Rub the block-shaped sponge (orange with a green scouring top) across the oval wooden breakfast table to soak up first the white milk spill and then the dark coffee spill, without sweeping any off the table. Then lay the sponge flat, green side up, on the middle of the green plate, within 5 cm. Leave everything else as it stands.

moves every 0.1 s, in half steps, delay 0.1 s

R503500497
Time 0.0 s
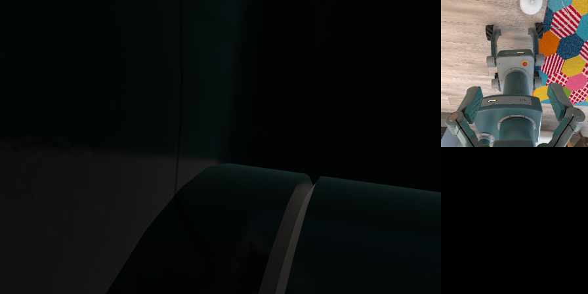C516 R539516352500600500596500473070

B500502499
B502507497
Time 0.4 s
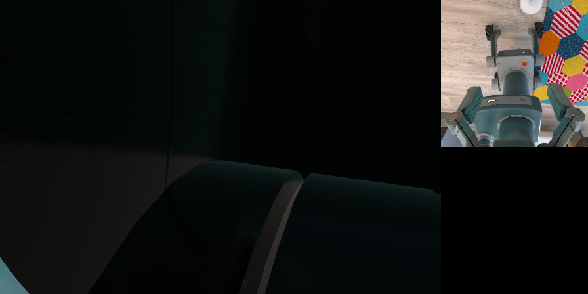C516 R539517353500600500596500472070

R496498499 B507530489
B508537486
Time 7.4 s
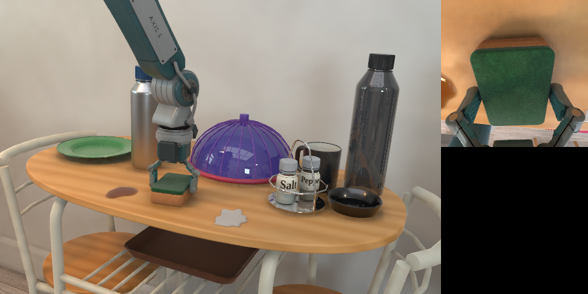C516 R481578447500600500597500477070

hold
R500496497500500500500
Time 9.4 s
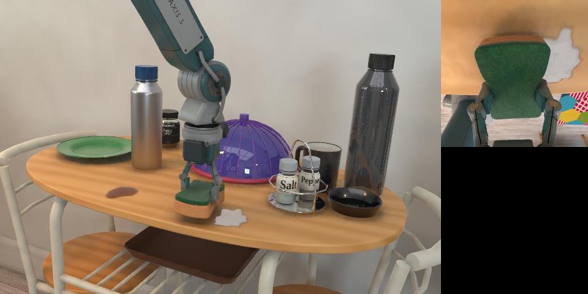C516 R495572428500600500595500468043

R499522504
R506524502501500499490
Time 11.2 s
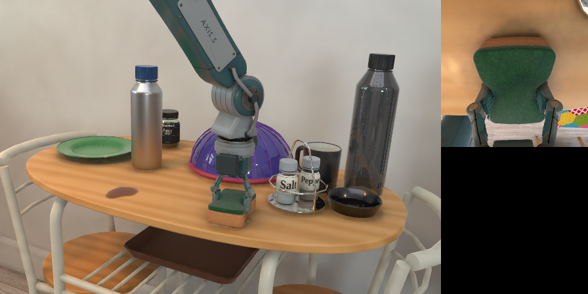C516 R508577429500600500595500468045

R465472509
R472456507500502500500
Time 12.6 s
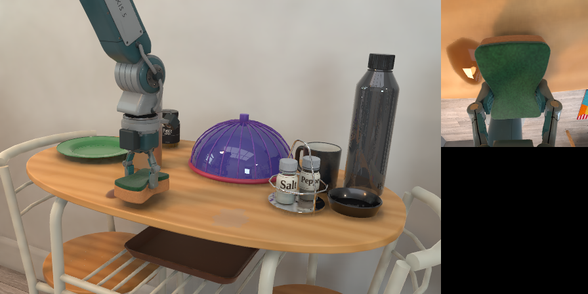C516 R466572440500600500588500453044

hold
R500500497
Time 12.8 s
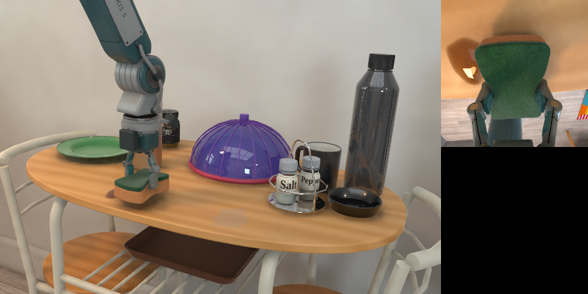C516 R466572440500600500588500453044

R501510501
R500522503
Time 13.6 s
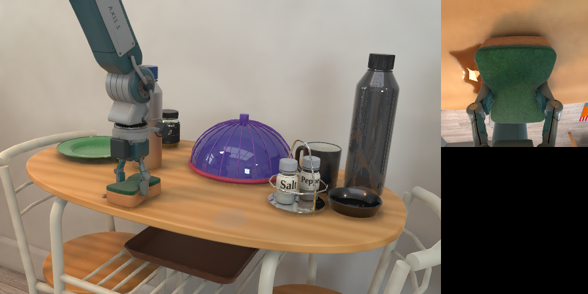C516 R460577444500600500588500453045

R459500519
R459500519
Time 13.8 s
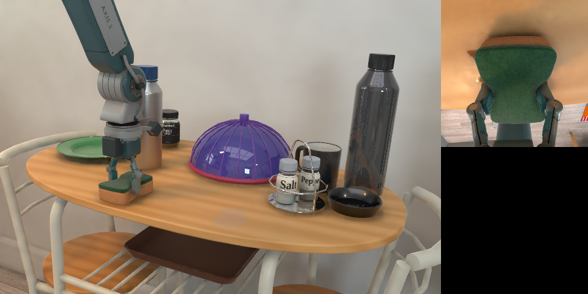C516 R456577446500600500588500453045

R462500522
R470498524
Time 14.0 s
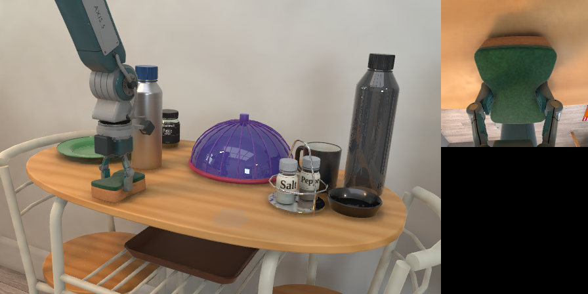C516 R452577449500600500588500453045

R497498519
R524500506
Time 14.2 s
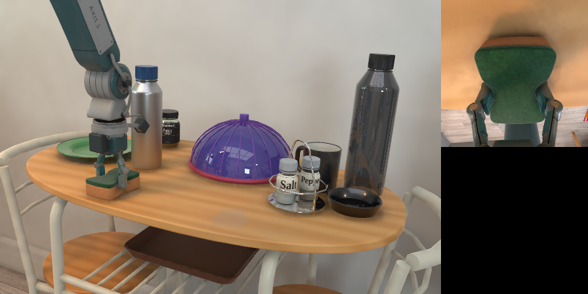C516 R449577452500600500589500453044

R543500490
R551498479
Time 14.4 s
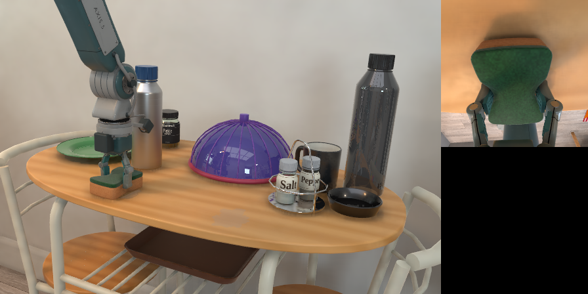C516 R453577452500600500589500453045

R548494473500500500500
R541486475
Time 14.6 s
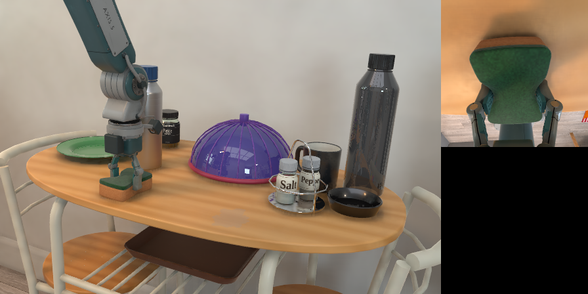C516 R458577450500600501589501453044

R525474484
R509466492
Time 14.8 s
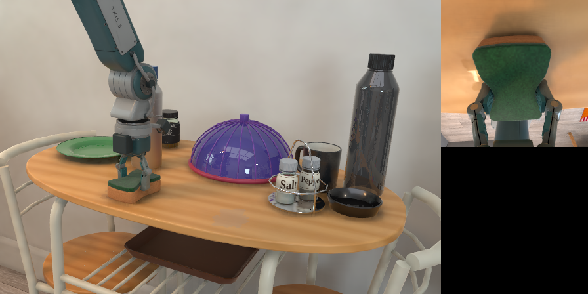C516 R462575447500600500589501453044

R503476497
R500490497
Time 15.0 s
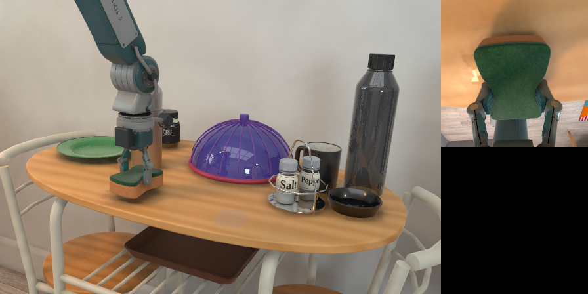C516 R463572447500600501589500454044

hold
hold
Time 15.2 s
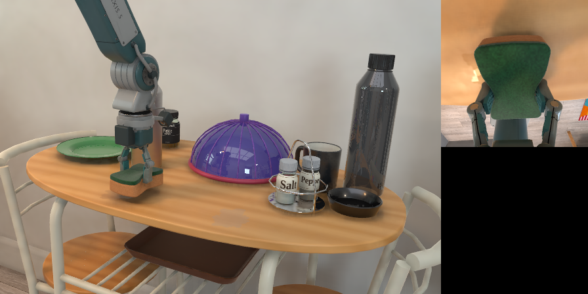C516 R462572447500600500589500454044

R501482499
R499464501
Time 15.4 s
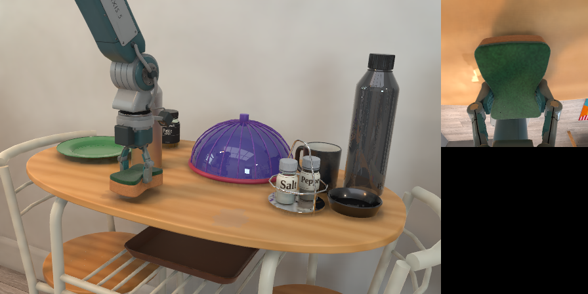C516 R462571447500600500589500454044

R486452509
R471450520
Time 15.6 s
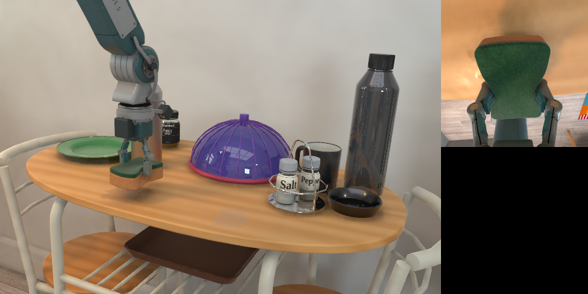C516 R462567448500600500589500454044

R451466540
R434486553
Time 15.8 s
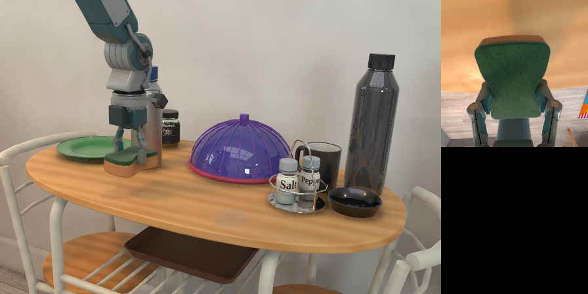C516 R458562451500600500589500454044

R423496560
R421496561500500500500
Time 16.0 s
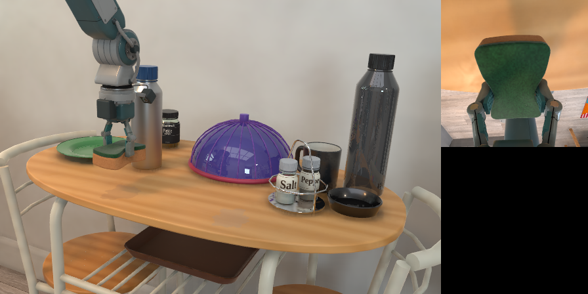C516 R450562457500600500589500454044

R424498564
R429498568
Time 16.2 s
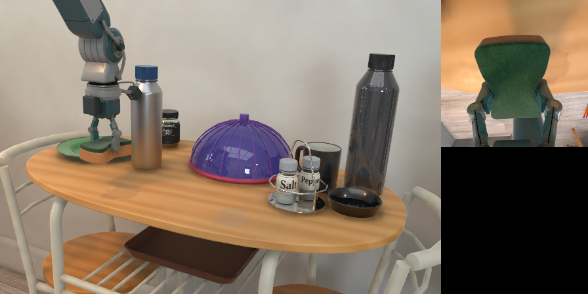C516 R441562464500600500589500454044

R435496573
R441496579
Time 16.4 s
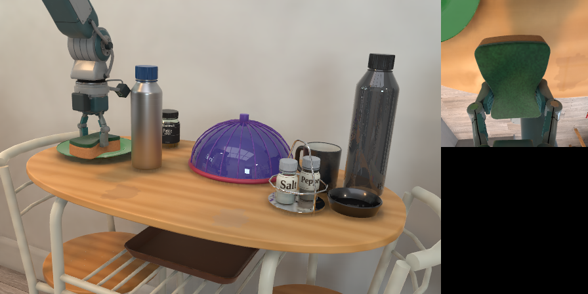C516 R434562472500600500589500454044

R454498585
R467498591
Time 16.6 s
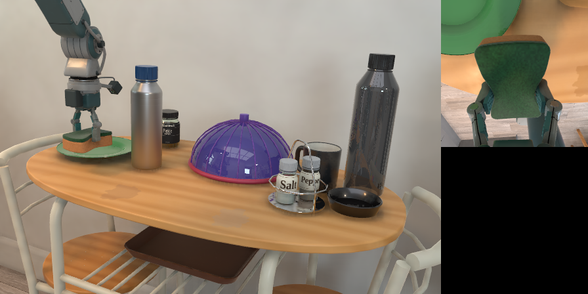C516 R427561482500600500589500454044

R481498593
R491498594
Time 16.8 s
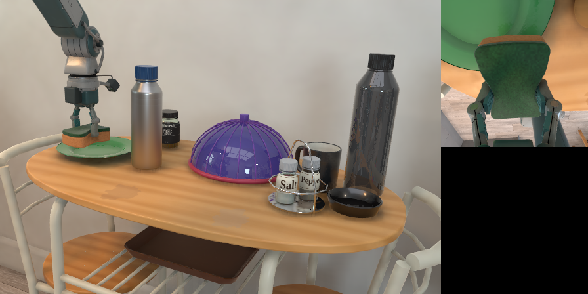C516 R424562492500600500589500454044

R500506591
R500516581
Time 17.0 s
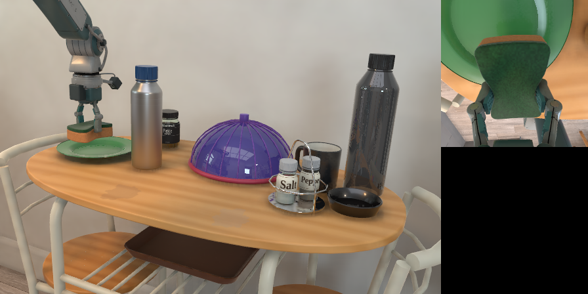C516 R424562503500600500589500454044

R500536554
R500550527
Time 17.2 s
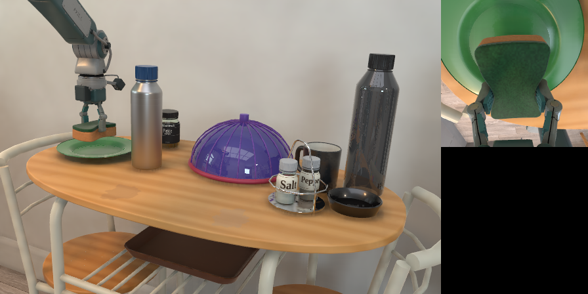C516 R424565511500600499589500454044

R500548508
R501536499
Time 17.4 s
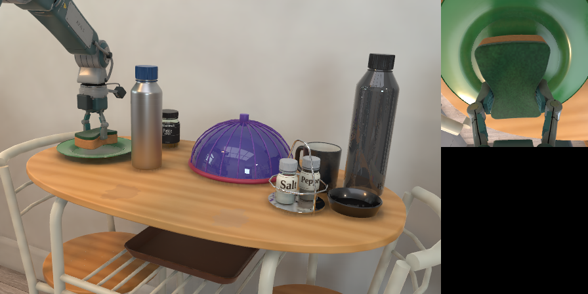C516 R424571514500600499589500454044

R501516496
R503502497
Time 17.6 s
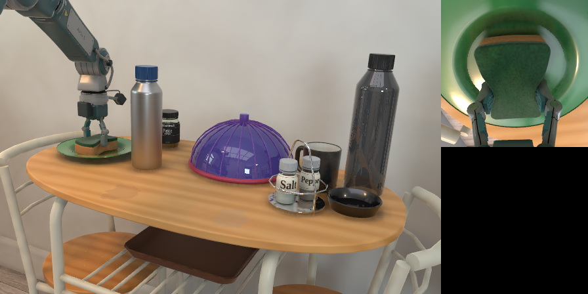C516 R424575514500600500589500454044

hold
hold
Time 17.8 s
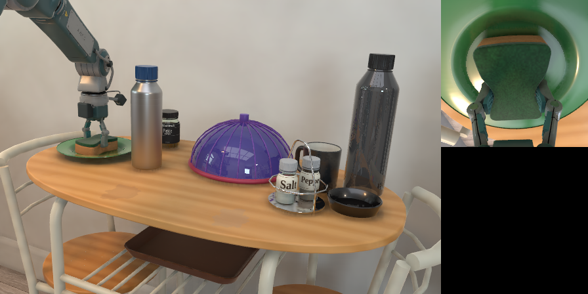C516 R424575514500600500589500454044

R500498497500500500526
hold
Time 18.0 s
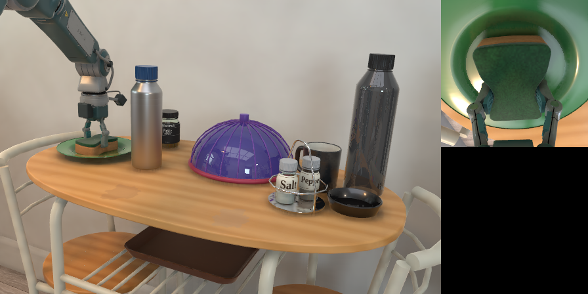C516 R424575514500600500589500454045

hold
hold
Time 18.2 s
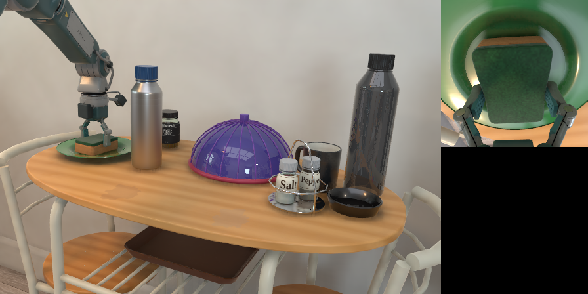C516 R424575514500600500589500454067

R500492497
R500478497
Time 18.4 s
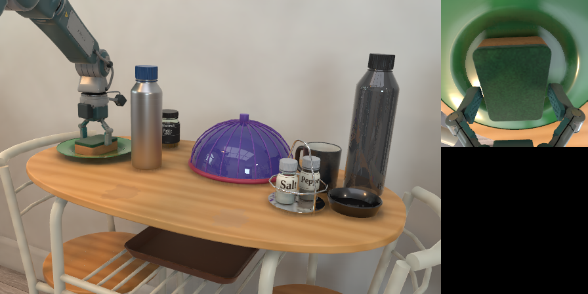C516 R424575514500600500589500454070

R500460497
R501440496
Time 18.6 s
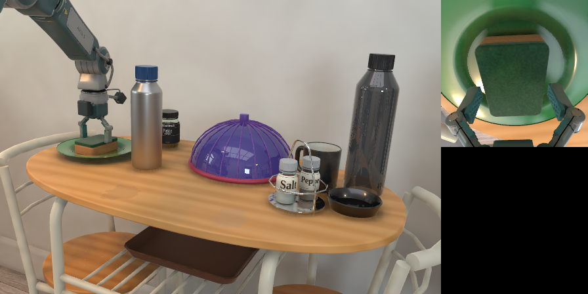C516 R424572513500600500589500454070

R501424490
R497414473
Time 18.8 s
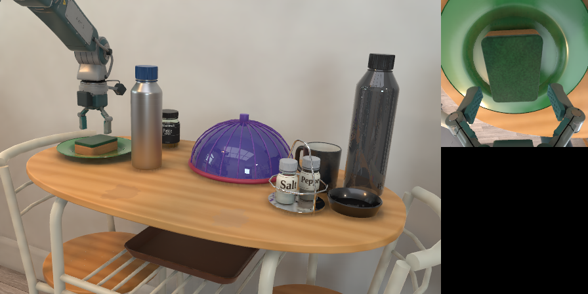C516 R424565513500600500589500454070

R493414454
R491420438
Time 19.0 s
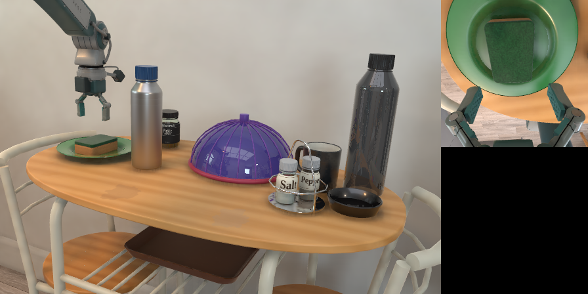C516 R423556510500600500589500454070

R492430434
R493448445
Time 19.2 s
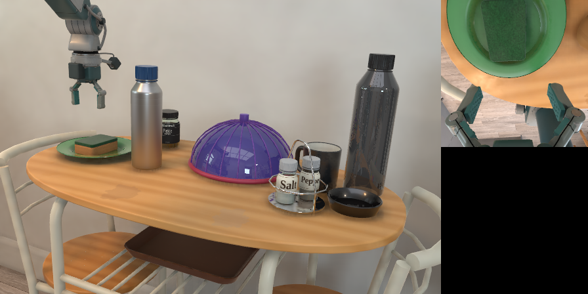C516 R422548503500600500589500454070

R496466462
R497482479
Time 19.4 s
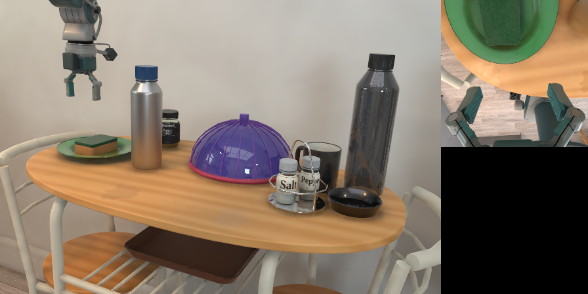C516 R422543498500600500589500454070

R500492492
hold
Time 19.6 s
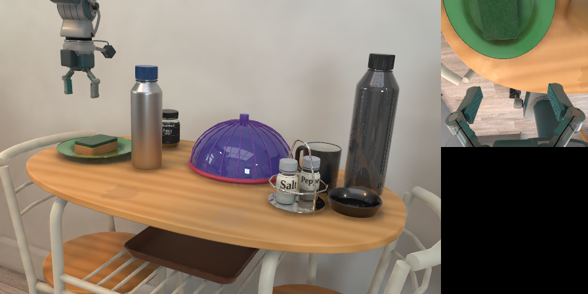C516 R421542496500600500589500454070

hold
hold
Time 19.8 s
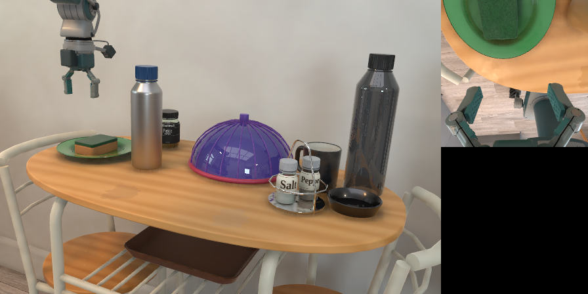C516 R421542496500600500589500454070

hold
hold
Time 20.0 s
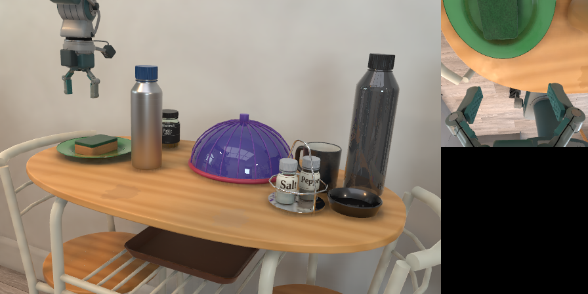C516 R421542496500600500589500454070

hold
hold
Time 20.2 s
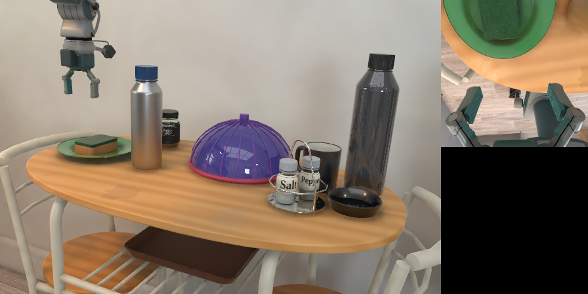C516 R421542496500600500589500454070

hold
hold
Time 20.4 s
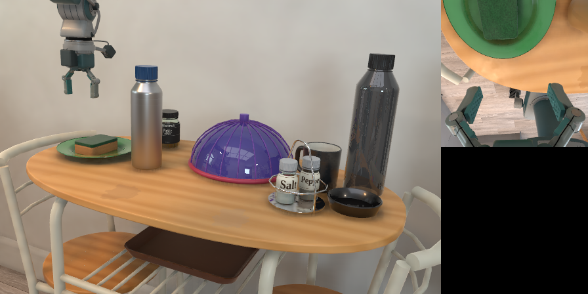C516 R421542496500600500589500454070

hold
hold
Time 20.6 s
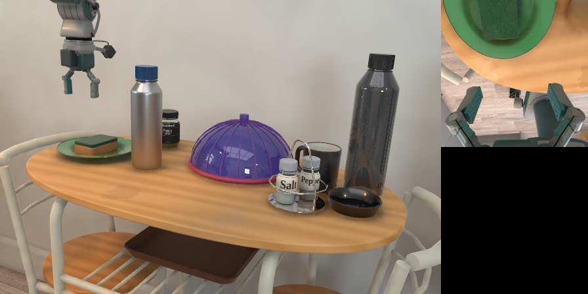C516 R421542496500600500589500454070

hold
hold
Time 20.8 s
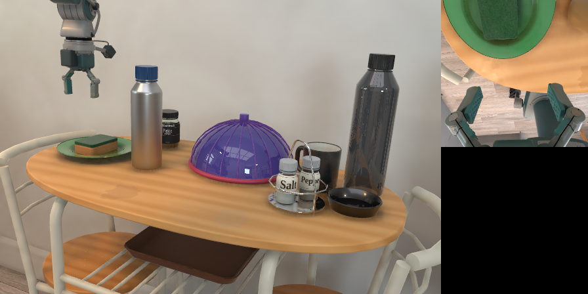C516 R421542496500600500589500454070

hold
